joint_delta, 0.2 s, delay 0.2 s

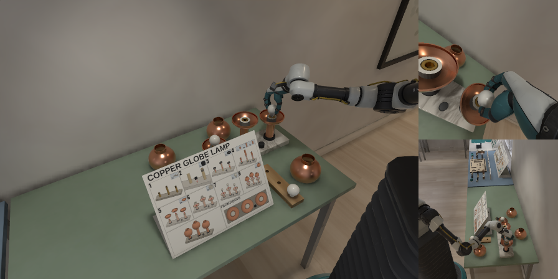R joints 3 50 93 21 -72 56, 434 -575 194, 0 2 -100, 64 -77 -1, 37, tips 16 19 124, 24 71 125, 6 71 126, -10 41 58, -21 40 52. Torso joints 454. Base. Camera 467 458 857, 19 -75 -64, -98 -21 -5

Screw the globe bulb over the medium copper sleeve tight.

R746307272189200839485t501521495i498487496m500487496r499501498l500501499 B500500500
